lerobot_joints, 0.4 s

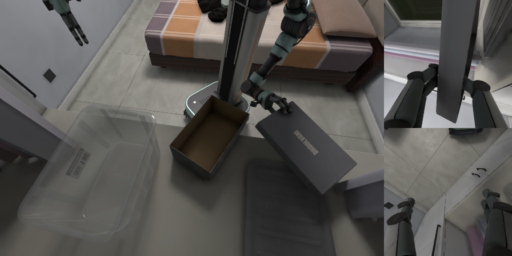R joints 58 0 58 0 -115 -90, 657 -237 314, 0 0 -100, 0 100 0, 126, tips 0 -75 146, 12 74 147, -12 74 147. L joints -39 8 81 80 95 -40, 120 514 135, 16 95 29, 6 28 -96, 0, tips 0 7 143, 12 -8 146, -12 -7 146. Torso joints 693. Camera 659 648 731, -27 -44 -86, -82 57 -3
{"right_j1.pos": 57.7, "right_j2.pos": 0.0, "right_j3.pos": 57.6, "right_j4.pos": -0.1, "right_j5.pos": -115.3, "right_j6.pos": -90.0, "right_grip.pos": 100, "right_thumb_x.pos": 0.0, "right_thumb_y.pos": -74.9, "right_thumb_z.pos": 145.6, "right_index_x.pos": 11.5, "right_index_y.pos": 73.6, "right_index_z.pos": 146.7, "right_middle_x.pos": -11.5, "right_middle_y.pos": 73.6, "right_middle_z.pos": 146.7, "left_j1.pos": -39.1, "left_j2.pos": 7.8, "left_j3.pos": 81.1, "left_j4.pos": 79.7, "left_j5.pos": 95.1, "left_j6.pos": -40.3, "left_grip.pos": 0, "left_thumb_x.pos": 0.0, "left_thumb_y.pos": 6.6, "left_thumb_z.pos": 143.1, "left_index_x.pos": 11.5, "left_index_y.pos": -7.7, "left_index_z.pos": 146.0, "left_middle_x.pos": -11.5, "left_middle_y.pos": -7.1, "left_middle_z.pos": 146.4, "t1.pos": 693.4}

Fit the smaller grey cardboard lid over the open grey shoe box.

{"right_j1.pos": 57.7, "right_j2.pos": 0.0, "right_j3.pos": 57.5, "right_j4.pos": -0.1, "right_j5.pos": -115.3, "right_j6.pos": -90.0, "right_grip.pos": 100, "right_thumb_x.pos": 0.0, "right_thumb_y.pos": -74.9, "right_thumb_z.pos": 145.6, "right_index_x.pos": 11.5, "right_index_y.pos": 73.6, "right_index_z.pos": 146.8, "right_middle_x.pos": -11.5, "right_middle_y.pos": 73.6, "right_middle_z.pos": 146.8, "left_j1.pos": -48.2, "left_j2.pos": 6.2, "left_j3.pos": 90.1, "left_j4.pos": 65.5, "left_j5.pos": 87.6, "left_j6.pos": -33.6, "left_grip.pos": 0, "left_thumb_x.pos": 0.0, "left_thumb_y.pos": -7.8, "left_thumb_z.pos": 135.9, "left_index_x.pos": 11.5, "left_index_y.pos": 6.6, "left_index_z.pos": 138.5, "left_middle_x.pos": -11.5, "left_middle_y.pos": 10.4, "left_middle_z.pos": 137.6, "t1.pos": 693.4}
